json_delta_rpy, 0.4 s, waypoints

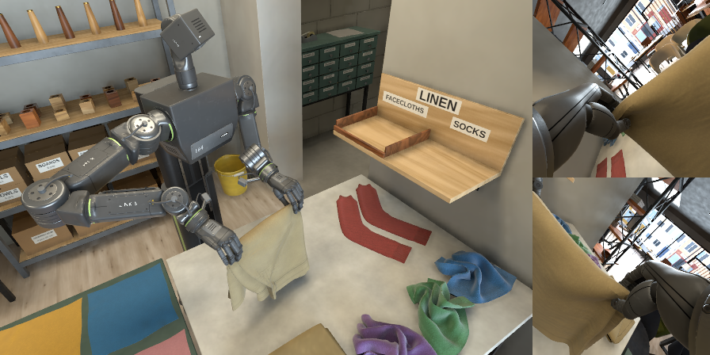R 474 -267 272, 29 8 -95, 95 12 30, 5, tips 14 33 103, 19 50 105, 4 50 104, -11 45 102, -23 46 92. L 492 -37 271, 46 -3 -88, -88 7 -47, 4, tips 15 -37 102, 17 -53 106, 3 -53 106, -10 -46 102, -23 -48 92. Base. Camera 929 -602 907, -56 59 -58, 76 64 -8

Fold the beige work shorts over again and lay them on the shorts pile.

{"right": {"position": {"x": 55.1, "y": 26.5, "z": 29.9}, "rotation": {"roll": 1.3, "pitch": -9.4, "yaw": 6.9}, "grip": 0.00, "thumb": {"thumb_x": 1.0, "thumb_y": 16.0, "thumb_z": -6.0}, "index": {"index_x": -1.3, "index_y": -12.4, "index_z": -4.8}, "middle": {"middle_x": 0.1, "middle_y": -3.9, "middle_z": -1.7}, "ring": {"ring_x": 0.3, "ring_y": 0.0, "ring_z": 0.3}, "little": {"little_x": 0.1, "little_y": 0.0, "little_z": 0.0}}, "left": {"position": {"x": 27.6, "y": 27.8, "z": 30.4}, "rotation": {"roll": -0.6, "pitch": -6.0, "yaw": 7.1}, "grip": 0.00, "thumb": {"thumb_x": 0.5, "thumb_y": -12.1, "thumb_z": -5.1}, "index": {"index_x": -0.5, "index_y": 12.5, "index_z": -4.3}, "middle": {"middle_x": 0.0, "middle_y": 6.8, "middle_z": -2.6}, "ring": {"ring_x": 0.0, "ring_y": 0.2, "ring_z": 0.0}, "little": {"little_x": 0.0, "little_y": 0.1, "little_z": 0.0}}, "base": {"forward": 0.1, "left": -0.1, "turn_left": 0.0}}
